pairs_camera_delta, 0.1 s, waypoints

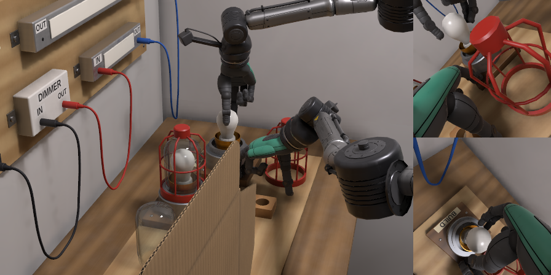R 47 -44 1430, -4 99 11, 13 -11 99, 55, tips 14 12 124, 24 81 125, 6 82 125, -10 40 66, -21 39 59. L 124 92 1386, -6 87 48, 83 32 -46, 96, tips 15 12 123, 23 -106 124, 6 -106 125, -10 -41 67, -21 -39 60. Base. Camera 736, -1 -90 -45

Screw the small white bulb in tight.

R: position x=-4 y=+0 z=+0 rotation rx=-0.1 ry=-46.4 rz=-23.0 grip=-1 thumb thumb_x=+0 thumb_y=+0 thumb_z=+0 index index_x=+0 index_y=+0 index_z=+0 middle middle_x=+0 middle_y=+0 middle_z=+0 ring ring_x=+0 ring_y=+0 ring_z=+0 little little_x=+0 little_y=+1 little_z=+0 | L: position x=+0 y=+7 z=+3 rotation rx=-0.8 ry=+0.2 rz=-2.1 thumb thumb_x=+0 thumb_y=+0 thumb_z=+0 index index_x=-1 index_y=+0 index_z=+0 middle middle_x=+0 middle_y=+6 middle_z=+2 ring ring_x=+0 ring_y=+1 ring_z=+0 little little_x=+1 little_y=+0 little_z=+0 | base forward=+0 left=+0 turn_left=+0.0
